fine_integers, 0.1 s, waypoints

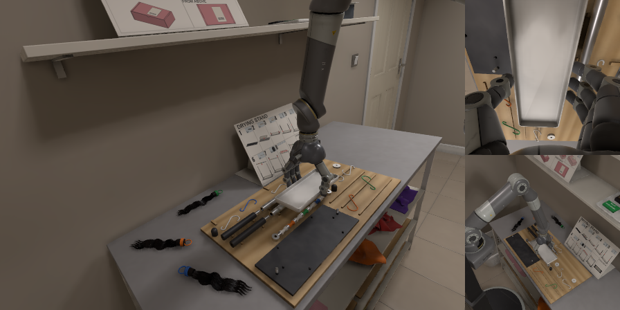R 496 -209 101, 0 -1 -100, 95 -32 1, 95, tips 0 -62 177, 30 56 178, 0 56 178, -30 56 178. Base. Camera 314 541 588, 49 -76 -42, -86 -49 -12
49630,-20876,10140,25491,18244,14,9536,0,-6229,17655,3034,5637,17835,0,5637,17835,-3034,5635,17835,0,0,0

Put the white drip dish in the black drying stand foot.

47698,-14875,10043,25520,18292,7,8075,0,-5207,17665,3034,5016,17829,0,5017,17829,-3034,5014,17829,0,0,5
